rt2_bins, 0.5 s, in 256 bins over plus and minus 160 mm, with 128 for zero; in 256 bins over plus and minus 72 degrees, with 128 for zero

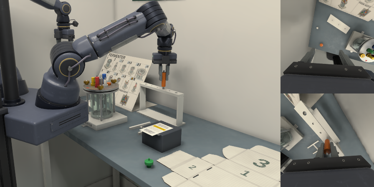R 560 -349 973, 0 0 -100, 59 -81 0, 19. L 463 184 1072, 0 0 -100, -13 -99 0, 82. Base. Camera -710 -932 1290, 84 47 -27, 49 -87 0

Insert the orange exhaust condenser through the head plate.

0 106 160 176 128 128 128 255 128 128 128 128 128 128 65 128 128 128
